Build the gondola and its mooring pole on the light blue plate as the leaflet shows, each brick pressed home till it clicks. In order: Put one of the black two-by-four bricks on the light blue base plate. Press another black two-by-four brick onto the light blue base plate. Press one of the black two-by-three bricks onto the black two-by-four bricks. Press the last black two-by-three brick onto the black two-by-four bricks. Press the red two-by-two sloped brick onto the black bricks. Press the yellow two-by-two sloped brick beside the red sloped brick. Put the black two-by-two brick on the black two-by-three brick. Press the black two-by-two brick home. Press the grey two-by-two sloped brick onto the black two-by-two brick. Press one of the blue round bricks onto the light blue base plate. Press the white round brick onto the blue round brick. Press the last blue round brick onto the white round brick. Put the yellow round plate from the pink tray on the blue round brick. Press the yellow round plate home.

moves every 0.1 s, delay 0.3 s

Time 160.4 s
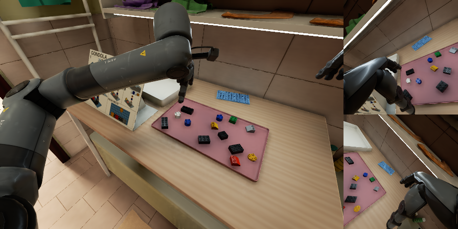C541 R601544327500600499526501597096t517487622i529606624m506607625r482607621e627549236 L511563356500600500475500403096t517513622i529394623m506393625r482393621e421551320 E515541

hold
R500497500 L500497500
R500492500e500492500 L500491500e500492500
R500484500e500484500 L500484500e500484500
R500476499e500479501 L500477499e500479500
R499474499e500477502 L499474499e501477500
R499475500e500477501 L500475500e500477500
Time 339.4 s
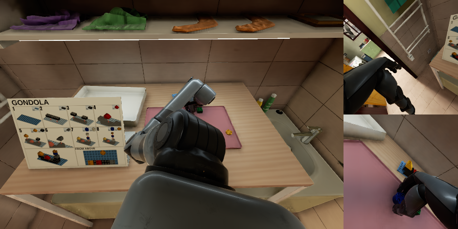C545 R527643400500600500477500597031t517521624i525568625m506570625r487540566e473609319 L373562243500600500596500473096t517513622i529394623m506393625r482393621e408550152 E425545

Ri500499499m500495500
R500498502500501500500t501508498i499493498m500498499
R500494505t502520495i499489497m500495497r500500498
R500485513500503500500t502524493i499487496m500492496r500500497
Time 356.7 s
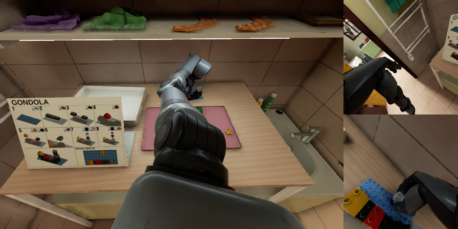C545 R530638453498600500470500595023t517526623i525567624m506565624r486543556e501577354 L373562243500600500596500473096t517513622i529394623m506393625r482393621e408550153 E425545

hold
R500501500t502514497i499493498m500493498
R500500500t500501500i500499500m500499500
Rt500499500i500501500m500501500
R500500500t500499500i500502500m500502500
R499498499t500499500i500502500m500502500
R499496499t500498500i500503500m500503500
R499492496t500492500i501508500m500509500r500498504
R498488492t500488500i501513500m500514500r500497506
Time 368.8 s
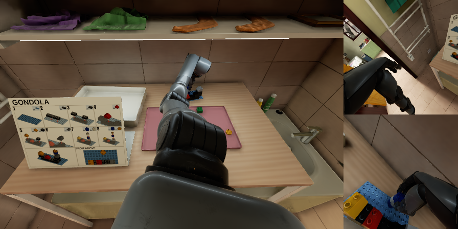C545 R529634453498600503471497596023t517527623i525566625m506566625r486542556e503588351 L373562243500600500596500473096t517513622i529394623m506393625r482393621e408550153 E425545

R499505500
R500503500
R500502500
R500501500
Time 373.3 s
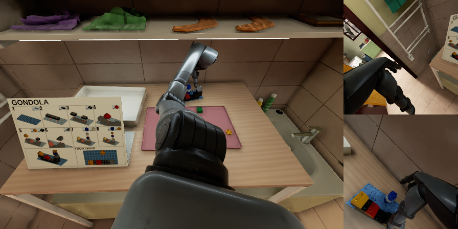C545 R533619445498600502471498596071t516487622i529605624m506544580r487540567e499588349 L373562243500600500596500473096t517513622i529394623m506393625r482393621e408550152 E425545

R505498491500502500500t500510501i499488501e494502498
R510500482500503500500t500511499i499488497
R516505471500504500500t500511494i499490493
R522512461499506499500t500513488i499489487
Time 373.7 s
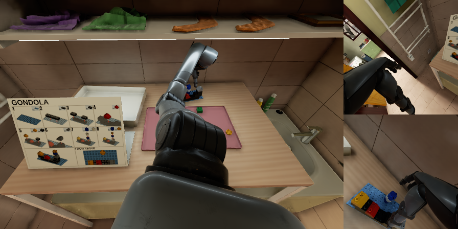C545 R533618445498600502471498596063t517492623i528599625m506544575r487540567e499589349 L373562243500600500596500473096t517513622i529394623m506393625r482393621e408550152 E425545

R527517453499508499500t500512486i499489487
R529520448499508500500t501508494i500496497
R531520445499508500500t501506499i500494499m500500498r500500498e490519481
R531518444499509500500t500501497i500498497m500500501r500500501
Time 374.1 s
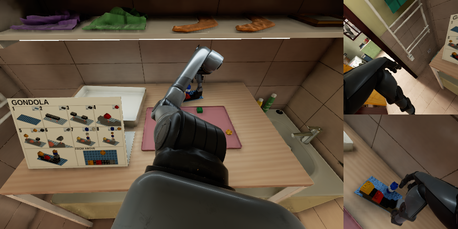C545 R540622431499600502479498598035t517511615i527580615m506544575r487540567e493597342 L373562243500600499596500473096t517513622i529394623m506393625r482393621e408550152 E425545

R531515444498509500500t500501499i500499498m500499500r500501500
R531513445498509499500t500508498i499494498m500500498r500500498
R532512445499509499500t500500498i500501499m500500501r500500501
R531512445499509500500m500500501r500499501e503510490
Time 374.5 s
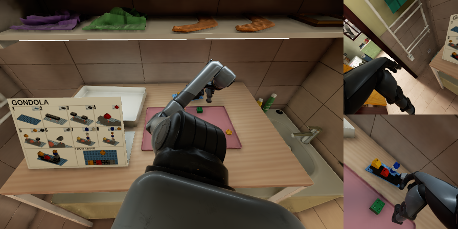C545 R553630407499600502491498600026t518517609i526574610m506544574r487540566e489605335 L373562243500600499596500473096t517513622i529394623m506393625r482393621e408550152 E425545

R530513447499508500500t500496499e505508492
R528515450499507500500i500501500
R523514458499506500500
R518513468499505500500
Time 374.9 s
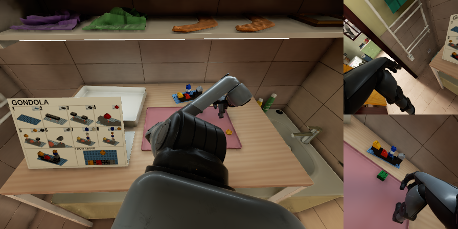C545 R566635384500600502505498600025t517518607i527575609m506544575r487540567e490610329 L373562243500600500596500473096t517513622i529394623m506393625r482393621e408550152 E425545

R511511480499504500500
R506508490
R503505496
hold
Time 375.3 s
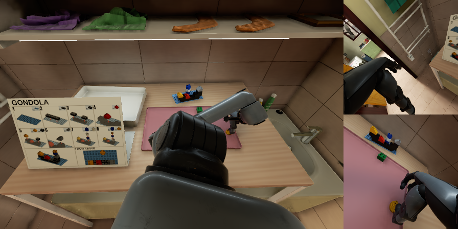C545 R575641367500600501513499599026t517517608i527575609m506544575r487540567e493613326 L373562243500600500596500473096t517513622i529394623m506393625r482393621e408550153 E425545

R500501500
hold
hold
hold
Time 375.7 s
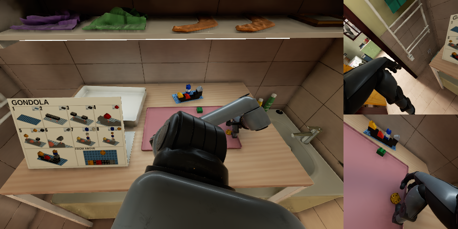C545 R577643365500600501514499599026t517517608i527575609m506544575r487540567e493613326 L373562243500600500596500473096t517513622i529394623m506393625r482393621e408550152 E425545

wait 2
R499504500
R498508499
R498511499
R499511500
R500509501
R500506500
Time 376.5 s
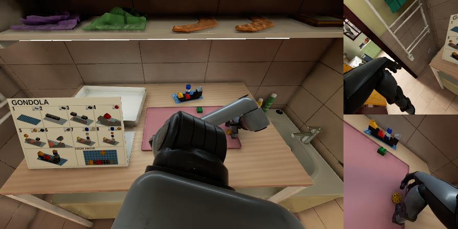C545 R576645365500600500514500599026t517517608i527575609m506544575r487540567e492614324 L373562243500600500596500473096t517513622i529394623m506393625r482393621e408550152 E425545

R501504500
hold
hold
R500501500499500500500
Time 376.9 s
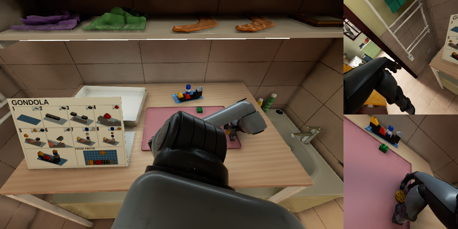C545 R576648365500600501514499599026t517517608i527575609m506544575r487540567e492614324 L373562243500600500596500473096t517513622i529394623m506393625r482393621e408550152 E425545

hold
hold
R500501499t500503500i500498500
Rt500505500i500495500
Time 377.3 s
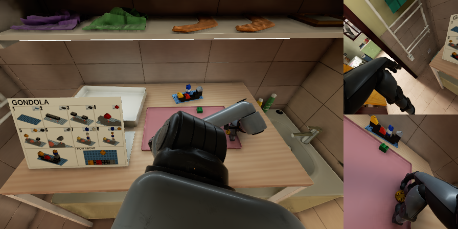C545 R576649365500600500514500599026t518517608i527575609m506544575r487540567e492614324 L373562243500600500596500473096t517513622i529394623m506393625r482393621e408550152 E425545

hold
Rt500503500i500495500
Rt500502500i500496500
Rt500502500i500496500
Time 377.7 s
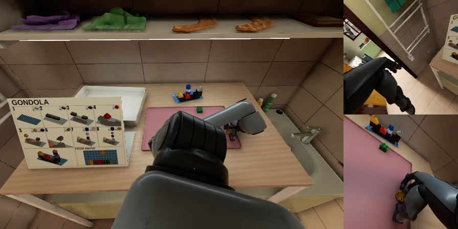C545 R576649365500600500514500599021t518520608i526572608m506544575r487540567e492614324 L373562243500600500596500473096t517513622i529394623m506393625r482393621e408550152 E425545

Rt500503500i500496500
Rt500500499i500499500
Rt500502499i500498499m500500497r500500498
Rt500503499i500497499r500500497
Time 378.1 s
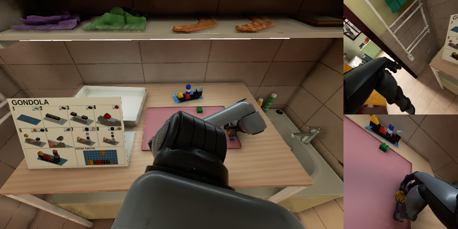C545 R576649365500600500514500599016t518523608i526567609m506544575r487540567e492614324 L373562243500600500596500473096t517513622i529394623m506393625r482393621e408550152 E425545

Rt500503500m500500497r500500497
R499499502t500501500i500498500m500500497r500500497
R497496507500501500500m500500497r500500497
R492490517500503500500r500501498e490492508
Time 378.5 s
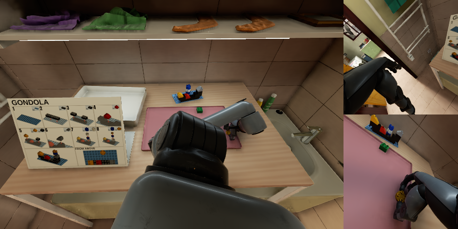C545 R576649365500600500514500599015t517524607i526567608m506544572r487540564e492614324 L373562243500600500596500473096t517513622i529394623m506393625r482393621e408550152 E425545

R485482528500505500500e485487512
R477474542500508500500
R472468551500509500500
R470464557500510499500
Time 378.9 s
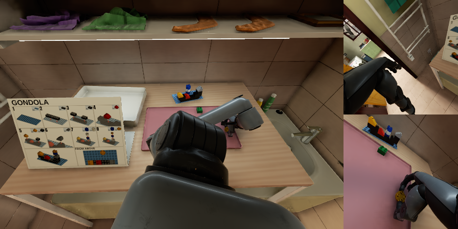C545 R572645372500600500518500598015t517524607i526567609m506544569r487541561e488611327 L373562243499600500596500473096t517513622i529394623m506393625r482393621e408550152 E425545

R469465560500511499500
R468472561500511500500t501501500i500496499m500500499r500501499
R467480561501511500500t501502499i500496498m500500498r500501498
R467488560501511500500i500495498m500500497
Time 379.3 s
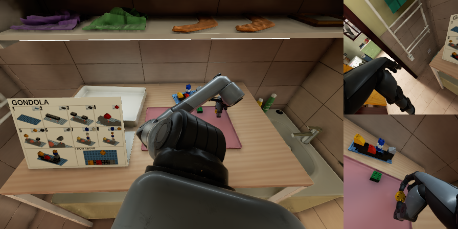C545 R560630396500600499533501594015t517524607i526567609m506544569r487541561e480603333 L373562243500600500596500473096t517513622i529394623m506393625r482393621e408550152 E425545

R467494560501511500500t500503499r500501498
R468499560501510500500m500501498r500501498
R469502559501510500500m500501498r500501498
R471505554501510500500m500501498
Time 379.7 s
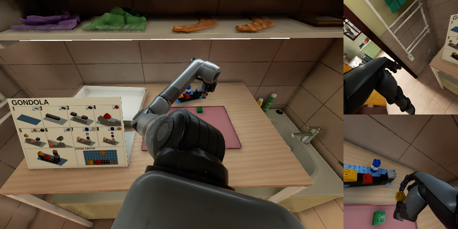C545 R548624419500600499546501589015t518524608i526567609m506544566r487542559e478597337 L373562243500600500596500473096t517513622i529394623m506393625r482393621e408550152 E425545

R475508547501509500500
R482511534501506500500
R488513521501504501500
R495513510
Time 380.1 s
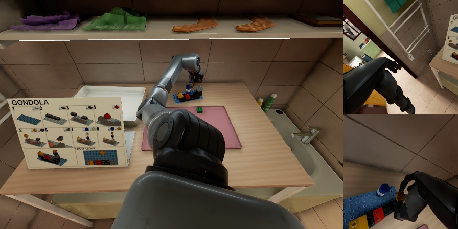C545 R534625446501600499560500580015t517524608i526567609m506545564r486543557e485589346 L373562243500600500596500473096t517513622i529394623m506393625r482393621e408550152 E425545

R499510503
R500507500t501501499i500497499
R500504500500500500500t501500499i500498499m500499502r500499501
Rm500499503r500499502
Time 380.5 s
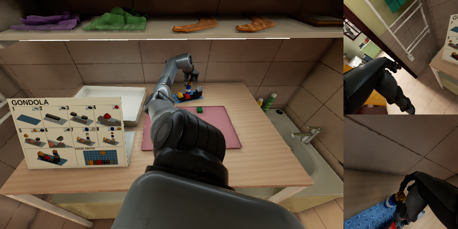C545 R531630452500600500563500578015t517524608i526567609m506545564r486543557e489587348 L373562243500600500596500473096t517513622i529394623m506393625r482393621e408550152 E425545

Rm500499503r500499503
Rm500500503
hold
hold
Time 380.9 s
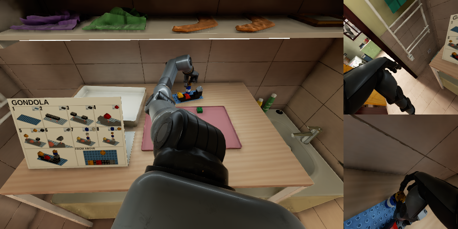C545 R531631452500600500563500578015t518524607i526567609m506544566r487542559e489587348 L373562243500600500596500473096t517513622i529394623m506393625r482393621e408550152 E425545

R499501499500502500500
R498502499500503499500
R498502500500503499500
R498502500
R499501500500501500500
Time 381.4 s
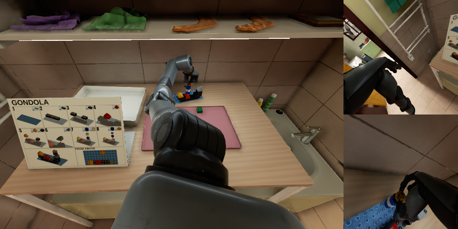C545 R530631452500600500565500576016t518524607i526567609m506544568r487542560e489588348 L373562243500600500596500473096t517513622i529394623m506393625r482393621e408550152 E425545

hold
hold
hold
hold
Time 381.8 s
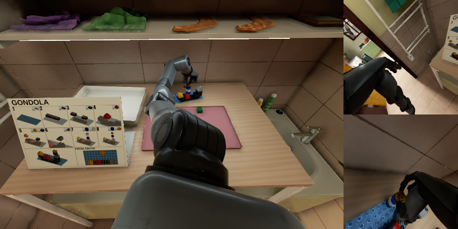C545 R530632452501600500566499575016t518524607i526567609m506544568r487542560e489588348 L373562243500600500596500473096t517513622i529394623m506393625r482393621e408550152 E425545

R501502500
R501504500
R501503500
hold
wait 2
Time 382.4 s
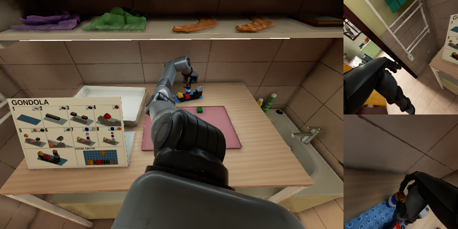C545 R530633452501600500566499575016t518524607i526567608m506544568r487542560e490588348 L373562243500600500596500473096t517513622i529394623m506393625r482393621e408550152 E425545

hold
Ri500499500
Ri500499500
R500499500t500499500i500501500
Rt500498500i500502500
Rt500497501i500502500
R500498500t500496501i500503500
R500495500t500495500i501506500m500500502r500499502
R500492499m500500504r500499504
R500491499m500500505r500499505
R499492499m500500504
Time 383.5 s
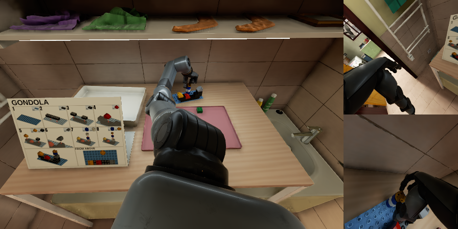C545 R530632452501600500566499575021t518520608i526571609m506544568r487542560e490588348 L373562243500600500596500473096t517513622i529394623m506393625r482393621e408550152 E425545

R500495500i500501500r500500502
R500498500r500500501
Rm500500501r500500501
hold
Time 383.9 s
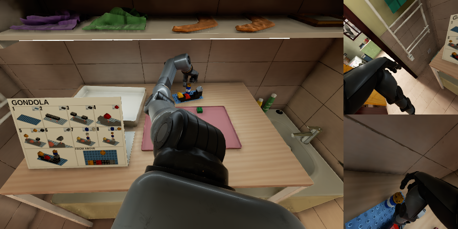C545 R530629452501600500566499575026t518517607i527575609m506544574r487540565e489587348 L373562243500600500596500473096t517513622i529394623m506393625r482393621e408550152 E425545

hold
Rt500505500i500495500
R501500500500499500500
R501500499500496500500i500495500
R501499499501493500500t500502500i500495500
R500500499500492500500t500502500i500495500e495499499
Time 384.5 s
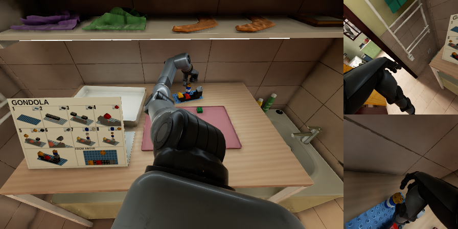C545 R530629452501600500566499575022t518520607i526572609m506544575r487540567e489587348 L373562243500600500596500473096t517513622i529394623m506393625r482393621e408550152 E425545

R500500499500491500500t500502500i500495500
R500499499500490500500t500503500i500495500
R501500498500490500500t500503500i500495500
R501500499500491501500t500503500i500495500
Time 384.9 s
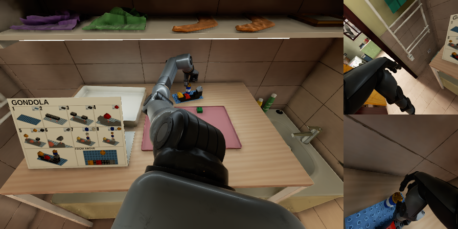C545 R530629451501600501557499582016t518523608i526566609m506544575r487540567e487587348 L373562243500600500596500473096t517513622i529394623m506393625r482393621e408550152 E425545

R501500499500491501500t500504500i500495500
R501499499500491500500t499504500i499495500
R501500499500492500500t499504500i499495500
R501500499500495500500t500504500i500495500
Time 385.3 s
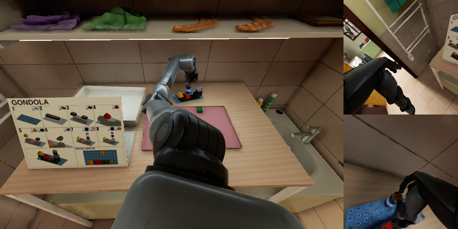C545 R530629451500600501544500590009t518527608i525560609m506544575r487540567e487587347 L373562243500600500596500473096t517513622i529394623m506393625r482393621e408550152 E425545

Rt500503500i499495500
R500503500t500504500i499495500
R500506500t500504500
R500506500t500505500
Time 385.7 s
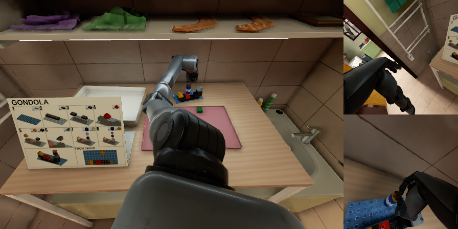C545 R531629451500600501537499593001t517532608i525554609m506544575r487540567e487587347 L373562243500600500596500473096t517513622i529394623m506393625r482393621e408550152 E425545

R500505500t500505500
R500507499t500504500
R500509500t500504500
R499511500t500504500
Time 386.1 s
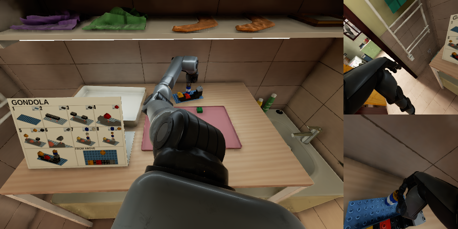C545 R531631451500600501537499593000t517537607i524551609m506544575r487540567e488588347 L373562243500600500596500473096t517513622i529394623m506393625r482393621e408550153 E425545

R499513500t501501499i500498499
Rt501507496i499492495m500500497r500500498
Rt502512494i499487492r500500497
R499508501t503514493i499485491m500500497
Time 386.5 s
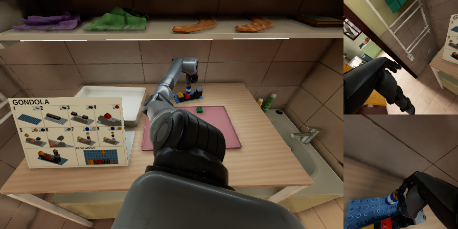C545 R531631451500600502537498593000t517540606i524551608m506544575r487540567e488588348 L373562243500600500596500473096t517513622i529394623m506393625r482393621e408550153 E425545

R499504500498499500500m500500497r500500497
R499502500i499486490m500500497r500500497
R499499500t503515492i499486490m500500497r500500497
R499494500t504515493m500500497r500500497
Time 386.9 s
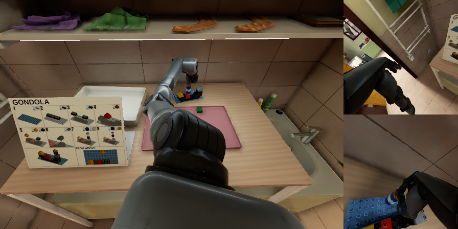C545 R531631451500600501537499593000t517539606i524550608m506544571r487540563e488588348 L373562243500600500596500473096t517513622i529394623m506393625r482393621e408550153 E425545

R499490500m500500497r500500497
R500489500m500500497
R500491500t504511494i499490493m500500497r500501498
R501495500m500501498
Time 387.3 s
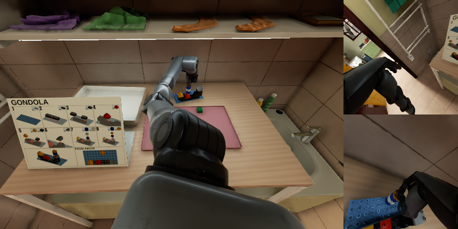C545 R530629451500600500537500593000t516542606i524548608m506544567r487541559e487587347 L373562243500600499596500473096t517513622i529394623m506393625r482393621e408550152 E425545

Rr500502499
Rt503508496i499493495m500501498r500501498
Rt502503498i500497497m500500497r500501498
Rt501499500i500501500m500500497r500501498
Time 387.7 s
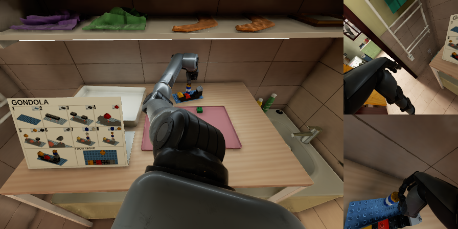C545 R531627451500600500537500593000t516542606i524548608m506545564r487542557e487586348 L373562243500600500596500473096t517513622i529394623m506393625r482393621e408550152 E425545

Rt501499500i500501500m500500501r500500501
Rt501499500m500499504r500499503
Rm500499505r500499504
Rm500499504r500499503
R500502500m500500503r500499502
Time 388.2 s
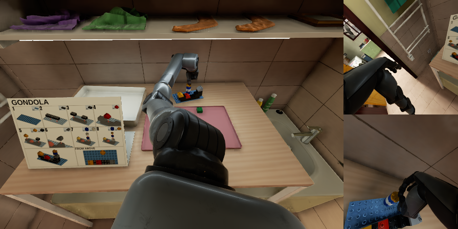C545 R531627451500600500537500593000t516540607i524551608m506545563r486543556e487586348 L373562243500600500596500473096t517513622i529394623m506393625r482393621e408550152 E425545

R500504500t501501500r500499502
R500506501
R500506501r500500501
R500507501
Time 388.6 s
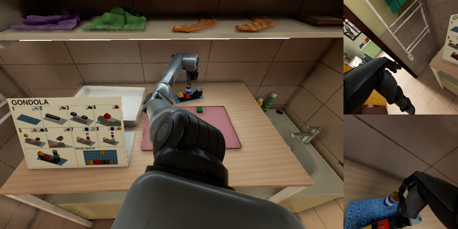C545 R531628451500600500537500593000t516539607i524551608m506544568r487541560e487587348 L373562243500600500596500473096t517513622i529394623m506393625r482393621e408550152 E425545

R500507500i500499499
hold
R500503500t501501499
R500505500
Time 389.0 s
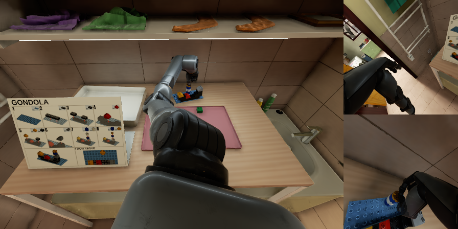C545 R531630451500600500537500593000t516539607i524551608m506544568r487541561e488588347 L373562243500600500596500473096t517513622i529394623m506393625r482393621e408550152 E425545

R500508500
R499510499t502507497i500494497m500500501
R499512499499500501500i499492497
R499513500t501504500i500495499
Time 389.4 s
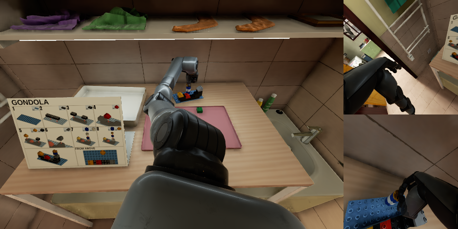C545 R531632451501600501537499593000t516539606i524550608m506544568r487541561e489588348 L373562243500600500596500473096t517513622i529394623m506393625r482393621e408550153 E425545

R499512500r500500501
R499509500m500500501e497498499
R499505500r500500501
R499501500m500500501r500500501
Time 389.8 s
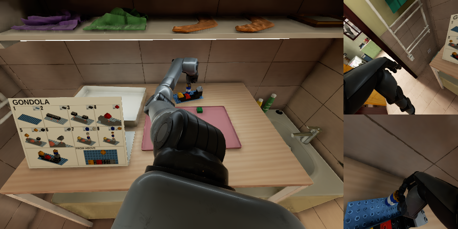C545 R531632452500600502537498593000t517540606i524549607m506544569r487541561e489588348 L373562243500600500596500473096t517513622i529394623m506393625r482393621e408550153 E425545

R499498500499500500500
R499496500m500500501
R500493499i500497498
R500491499t502505498i500496497
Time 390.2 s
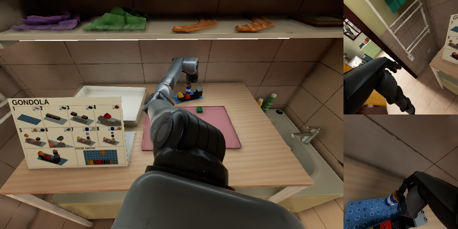C545 R531632451500600500537500593000t516540606i524549608m506544570r487541562e488587348 L373562243500600500596500473096t517513622i529394623m506393625r482393621e408550153 E425545

R500491500m500500499r500500499
Rt502506498i500495497
R501498500t502506497
Rt502507497i499494496m500500499r500500499
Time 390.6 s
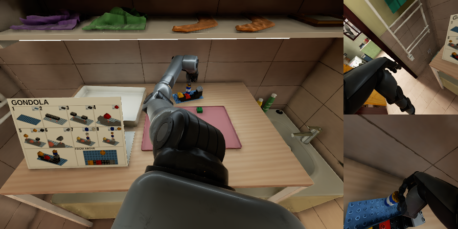C545 R531629451500600500537500593000t516540607i524549608m506544571r487541563e487586348 L373562243500600500596500473096t517513622i529394623m506393625r482393621e408550152 E425545

Rt502502499i500498499m500500497r500500497
Rt501500499i500499499
Ri500500499r500501499
Rt501501499m500500501r500500501
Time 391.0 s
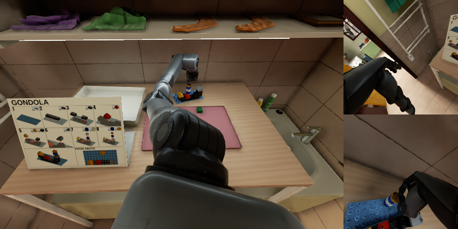C545 R531628451500600500537500593000t516541607i524549608m506544569r487541561e487586348 L373562243500600500596500473096t517513622i529394623m506393625r482393621e408550152 E425545

hold
Rt501501500i500499500r500500501
R499499497t500493504i500507504m500500502r500500502
R499497493t500482508i502523509m500500504r500499504
R498492483500499500500t499472509i503531509m500500506r500499505
R498487471t501477506i502527506r500499504
